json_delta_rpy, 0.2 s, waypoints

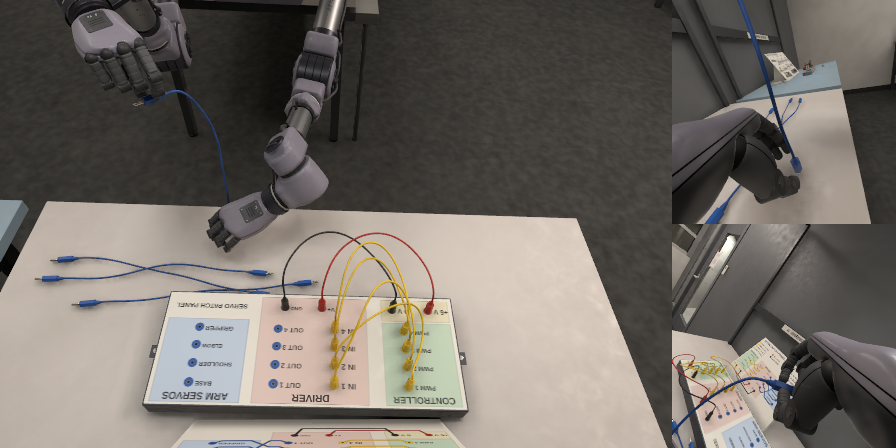R 709 -60 408, 39 35 -85, 69 51 52, 0, tips 15 35 109, 22 55 110, 5 45 63, -12 42 56, -28 40 51. L 661 -13 43, -19 -40 -90, -57 79 -23, 32, tips 15 -24 125, 23 -70 125, 5 -70 125, -13 -70 122, -33 -71 109. Base. Camera 1253 194 839, -61 3 -79, -1 100 4

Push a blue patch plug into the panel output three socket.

{"right": {"position": {"x": 0.4, "y": 0.1, "z": 0.4}, "thumb": {"thumb_x": 3.9, "thumb_y": 18.9, "thumb_z": -10.1}, "index": {"index_x": -1.0, "index_y": -18.0, "index_z": -14.0}, "middle": {"middle_x": 0.0, "middle_y": 0.0, "middle_z": -0.1}, "ring": {"ring_x": 0.0, "ring_y": 0.0, "ring_z": 0.6}, "little": {"little_x": 0.0, "little_y": 0.0, "little_z": 0.2}}, "left": {"position": {"x": -5.2, "y": -1.6, "z": 0.6}, "rotation": {"roll": 0.0, "pitch": 0.1, "yaw": -0.1}, "thumb": {"thumb_x": 0.1, "thumb_y": 0.2, "thumb_z": 0.0}, "index": {"index_x": 0.2, "index_y": -0.2, "index_z": 0.1}, "middle": {"middle_x": 0.0, "middle_y": -0.1, "middle_z": 0.0}, "ring": {"ring_x": 0.0, "ring_y": -0.1, "ring_z": -0.7}, "little": {"little_x": 0.0, "little_y": -0.3, "little_z": -0.3}}}
